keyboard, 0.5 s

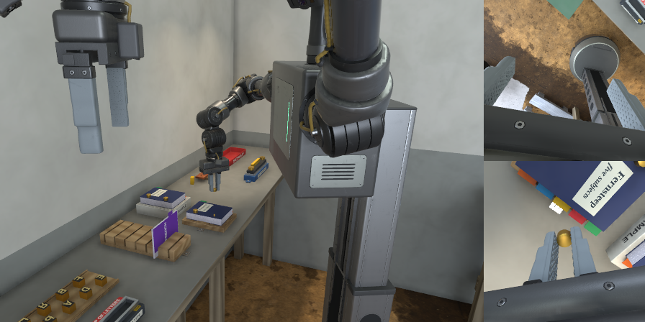R -102 558 1334, 0 100 1, -88 0 -48, 17. L -153 95 401, 0 100 0, -8 0 100, 110. Base. Camera 668, 0 31 95, 100 -2 0

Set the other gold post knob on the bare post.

R> d6 f7 s102 q15 x17
